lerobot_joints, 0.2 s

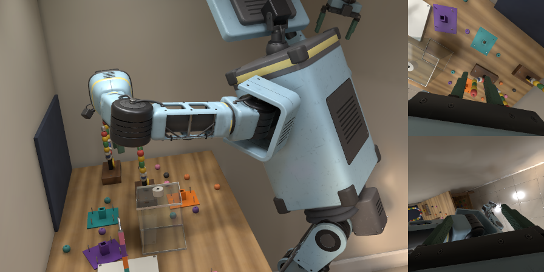R joints 162 -2 26 125 23 110 79, 31 -380 483, 35 0 -94, -77 -57 -28, 110. L joints 130 61 -100 105 -79 94 -77, 470 339 242, 1 -1 -100, 87 -50 1, 37. Torso joints 451. Base. Camera -442 1252 765, 51 -78 -37, -85 -52 -6
{"right_j1.pos": 162.0, "right_j2.pos": -1.8, "right_j3.pos": 26.4, "right_j4.pos": 125.4, "right_j5.pos": 23.5, "right_j6.pos": 110.0, "right_j7.pos": 79.2, "right_grip.pos": 100, "left_j1.pos": 130.1, "left_j2.pos": 61.2, "left_j3.pos": -99.8, "left_j4.pos": 105.1, "left_j5.pos": -79.5, "left_j6.pos": 93.6, "left_j7.pos": -76.6, "left_grip.pos": 33, "t1.pos": 450.7, "forward.pos": 0.0, "left.pos": 0.0, "turn_left.pos": 0.0}

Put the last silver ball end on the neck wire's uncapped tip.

{"right_j1.pos": 162.9, "right_j2.pos": -1.7, "right_j3.pos": 26.1, "right_j4.pos": 124.5, "right_j5.pos": 23.3, "right_j6.pos": 110.5, "right_j7.pos": 79.3, "right_grip.pos": 100, "left_j1.pos": 133.0, "left_j2.pos": 67.4, "left_j3.pos": -104.6, "left_j4.pos": 106.8, "left_j5.pos": -80.8, "left_j6.pos": 92.4, "left_j7.pos": -72.4, "left_grip.pos": 33, "t1.pos": 447.0, "forward.pos": 0.0, "left.pos": 0.0, "turn_left.pos": 0.0}
